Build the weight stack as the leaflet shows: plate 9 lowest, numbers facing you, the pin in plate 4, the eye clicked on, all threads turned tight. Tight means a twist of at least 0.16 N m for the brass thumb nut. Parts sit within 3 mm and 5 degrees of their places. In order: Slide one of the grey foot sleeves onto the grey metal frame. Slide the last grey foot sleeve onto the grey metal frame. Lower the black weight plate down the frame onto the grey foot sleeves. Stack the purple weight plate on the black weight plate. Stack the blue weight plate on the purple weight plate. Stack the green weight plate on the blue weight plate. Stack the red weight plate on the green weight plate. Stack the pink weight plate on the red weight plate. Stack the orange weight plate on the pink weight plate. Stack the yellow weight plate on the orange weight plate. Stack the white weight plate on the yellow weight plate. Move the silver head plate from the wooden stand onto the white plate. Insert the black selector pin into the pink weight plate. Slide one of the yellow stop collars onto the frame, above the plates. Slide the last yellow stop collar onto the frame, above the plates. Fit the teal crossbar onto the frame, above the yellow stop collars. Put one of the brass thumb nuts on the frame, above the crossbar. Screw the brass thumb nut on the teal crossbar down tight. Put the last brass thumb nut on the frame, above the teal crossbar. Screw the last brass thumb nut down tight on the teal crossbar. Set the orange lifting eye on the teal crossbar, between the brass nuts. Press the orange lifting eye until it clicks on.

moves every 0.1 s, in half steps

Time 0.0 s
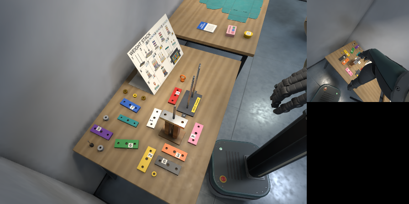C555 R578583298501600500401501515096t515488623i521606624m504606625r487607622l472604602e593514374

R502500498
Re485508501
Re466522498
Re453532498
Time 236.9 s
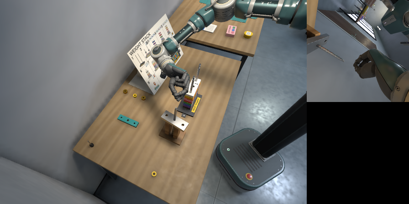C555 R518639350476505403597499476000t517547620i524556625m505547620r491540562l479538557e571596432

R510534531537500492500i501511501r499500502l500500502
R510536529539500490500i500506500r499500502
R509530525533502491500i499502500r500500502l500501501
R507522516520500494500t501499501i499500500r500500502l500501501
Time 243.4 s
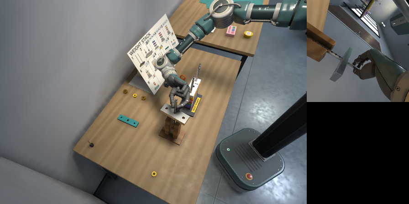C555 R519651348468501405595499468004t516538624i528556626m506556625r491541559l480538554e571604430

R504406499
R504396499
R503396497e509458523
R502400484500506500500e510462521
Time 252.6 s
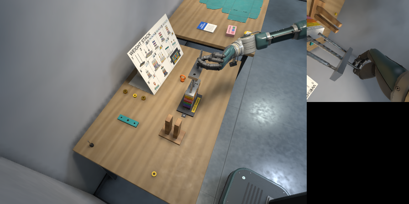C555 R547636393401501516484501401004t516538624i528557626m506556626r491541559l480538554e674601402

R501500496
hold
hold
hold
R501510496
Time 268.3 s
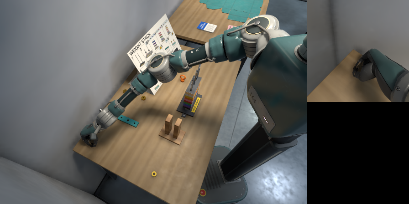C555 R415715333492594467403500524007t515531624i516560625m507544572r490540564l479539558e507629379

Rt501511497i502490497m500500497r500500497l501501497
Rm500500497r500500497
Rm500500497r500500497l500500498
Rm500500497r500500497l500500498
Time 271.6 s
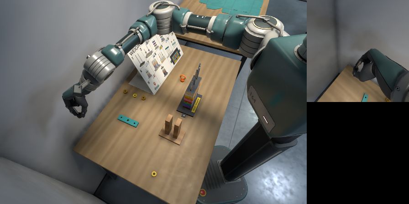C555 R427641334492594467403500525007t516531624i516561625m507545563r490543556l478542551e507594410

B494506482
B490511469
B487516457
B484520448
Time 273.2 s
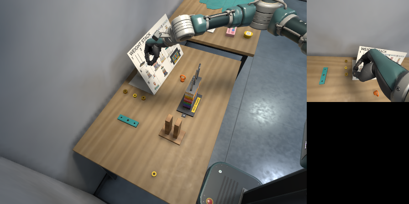C555 R494641401473594479439500580007t516531624i516561625m507545563r490543556l478542551e602594411

B496504487
hold
hold
hold
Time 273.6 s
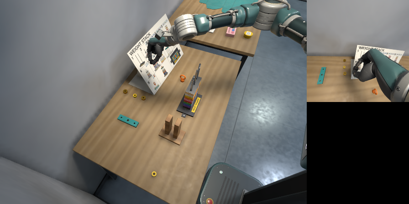C555 R495641402473594479440501580007t516531624i516561625m507545563r490543556l478542551e605594410

hold
hold
R501486496
R503472497
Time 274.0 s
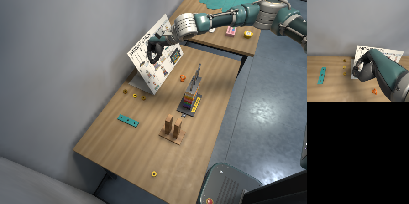C555 R495639402473594480440500580007t516531624i516561625m507545563r490543556l478542551e605594410

R506448493
R511428486
R526420473
R542428458e523468509
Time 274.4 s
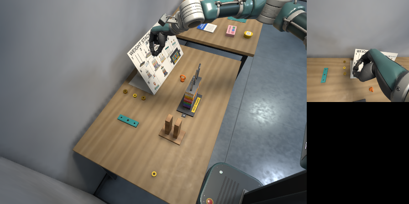C555 R499624398473594480441500580007t516531624i516561625m507545563r490543556l478542551e607589411

R561456440e535478510
R573490428e541496511
R581528420e544508512
R584558416
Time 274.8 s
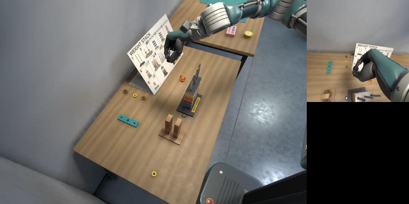C555 R516625383473594480441500580007t516531624i516561625m507545563r490543556l478542551e615586413

R581578420498496498500
R578590425498492498500
R570600432500490500500
R566606435500488500500e533546499
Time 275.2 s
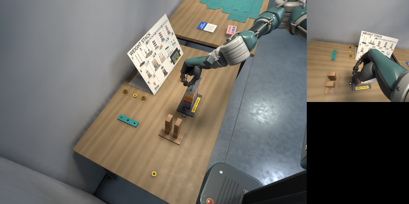C555 R532645368474594479436500577007t516531624i516561625m507545563r490543556l478542551e623595413

R561610440500486500500e530546496
R555614445500484500500e528552492
R550620452498484498500e525556489
R544622457498486498500e521558486
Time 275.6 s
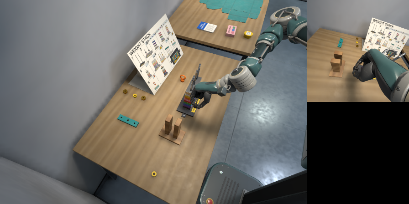C555 R544670357477594475428501569007t516531624i516561625m507545563r490543556l478542551e628607412

R536618465500488500500e516554485
R528610474500488500500e512548484
R518598482500490500500e507542485
R513584487500494500500e503536486
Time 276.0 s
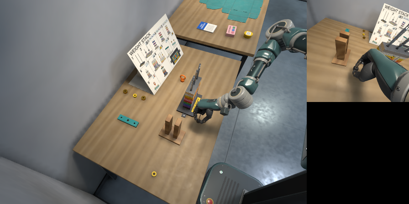C555 R550693352479594473423501563007t516531624i516561625m507545563r490543556l478542551e630618408

R508566492502496500500e501528488
R503552495e498522489
R501534496e499514494
R500520498e501510496
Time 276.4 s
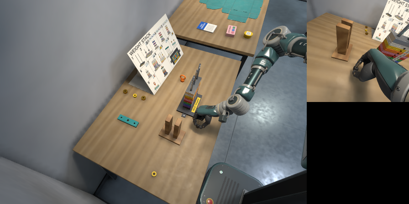C555 R551703351480594473422501562007t516531624i516561625m507545563r490543556l478542551e629624405

R500508498e502502500
R500502498
hold
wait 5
R498500498
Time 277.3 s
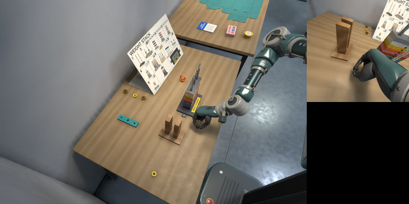C555 R550704351480594473422501562007t516531624i516561625m507545563r490543556l478542551e629624405

hold
hold
hold
R500510498505500495500
R499524496512500490500
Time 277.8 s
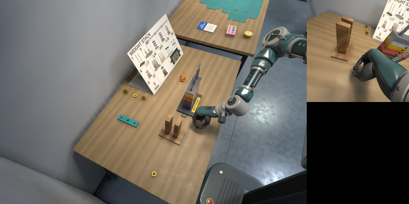C555 R550705351481595475422501562007t516531624i516561625m507545563r490543556l478542551e628625405

R497534493518500485500
R497538493520500482500
R498530491525500479500e443520481
R496516491532500476500
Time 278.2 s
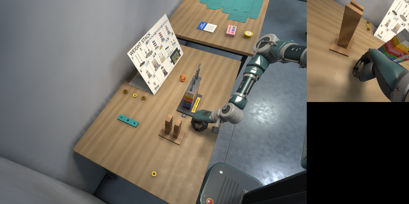C555 R550713350493599489422501562007t516531624i516561625m507545563r490543556l478542551e618630401

R492506490542500468500
R493502486549500462500
R493500486547500461500e404522442
R494502489540500466500e418516445
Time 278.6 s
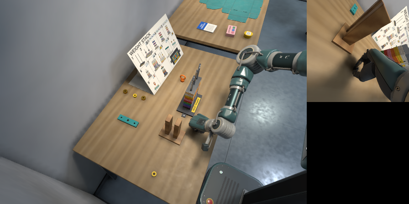C555 R549713350518596522422501562007t516531624i516561625m507545563r490543556l478542551e599635391

R496500491532500476500
R498500491522500482500
R498502491512500490500
R494504490
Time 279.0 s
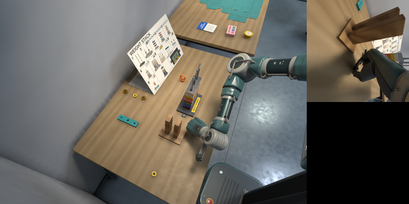C555 R549713349531587538422501562007t516531624i516561625m507545563r490543556l478542551e590638383

R494506490
R494506490500500500500
hold
R499502496
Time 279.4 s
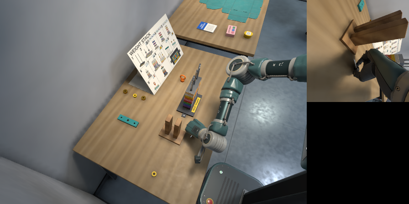C555 R548714348531587539422501562007t515531624i516561625m507545563r490543556l478542551e589639381

hold
hold
R502498498492500507500t501508498i501493498
R502498500483500513500t500503499i500497499
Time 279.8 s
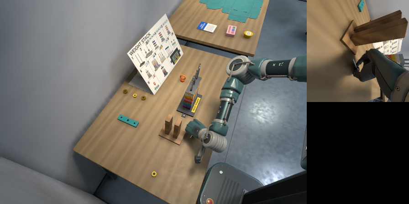C555 R548714347530588537422501562007t515531624i516561625m507545563r490543556l478542551e590639382

R505498505473500521500t500499500i500501500e541484544
R505498505465500527500t500499500i500501500
R507498508457500536500t500498500i500502500
R508498508447500544500t500498500i500502500e605472564
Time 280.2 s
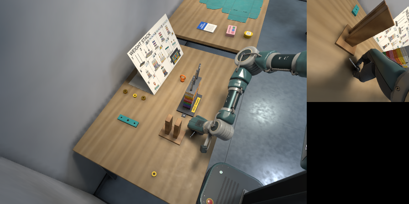C555 R548715348511599513422501562009t515529624i515562625m507545563r490543556l478542551e602635393

R510498508443500545500t500495500i500506500m500500502r500499502l500499501e615470556
R510500508445500545500t500496500m500499505r500497503e614474542
R508502508450500540500m500500506r500498505l501498505
R507502506458500534500m499500506l501499504
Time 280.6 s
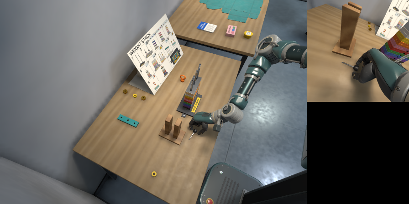C555 R549714349480594473422501562016t515525624i515568625m507544568r490540559l478540553e625630402

R505502503468500526500m499500506r500500503
R504502501475500519500m500499504r500500502l500500502
R504502501482500515500m500500502r500500502
R503502503487500513500m500500501r500500502l500500502
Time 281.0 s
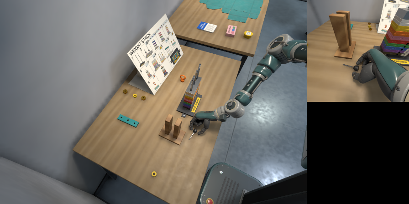C555 R549714349466583455422502562016t515525624i516569625m506543573r490540563l478540557e636631402

R500500500492500508500m500500501r500500502l500500502
Rr500500502
Rr500500502l500500501
R500500498500500500500
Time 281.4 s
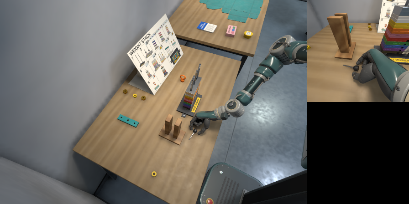C555 R549714349463579452422501562016t515525624i516569625m506543574r490540566l478540559e638631401

Rl501500501
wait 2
R502500498500502500500
R502500498500504500500
hold
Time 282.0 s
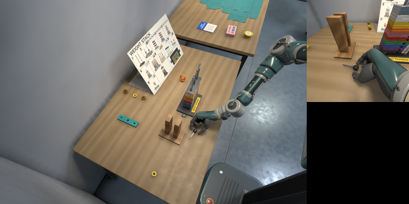C555 R549715349462579452422501563016t515525624i516569625m506543574r490540566l479540559e639632401

hold
Rt500502500i500498500
Rt500504500i500496500
Ri500496500
Rt500503500i500495500
